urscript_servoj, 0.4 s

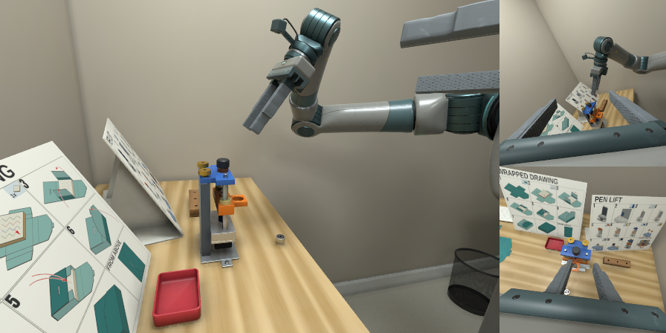R joints 76 44 -40 115 -118 112 51, 661 -301 291, 57 -1 -82, -1 -100 0, 50. L joints 88 47 -69 140 37 -39 -135, 532 -15 405, 52 -85 -7, -82 -47 -32, 128. Torso joints 626. Base. Camera 836 242 358, -29 -92 -28, -96 29 4
servoj([1.3193, 0.7749, -0.7017, 2.0077, -2.0551, 1.9555, 0.8821]) # right
rq_move(155) # right
servoj([1.5314, 0.8198, -1.2119, 2.4393, 0.6496, -0.6848, -2.3631]) # left
rq_move(0) # left
set_torso([0.626])
set_base([0.000, 0.000, 0.0000])

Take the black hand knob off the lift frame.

servoj([1.4653, 0.7336, -0.9542, 1.8362, -2.0146, 1.8429, 0.9424]) # right
servoj([1.5407, 0.8200, -1.2119, 2.4376, 0.6587, -0.6838, -2.3633]) # left
set_torso([0.623])
set_base([0.000, 0.000, 0.0001])
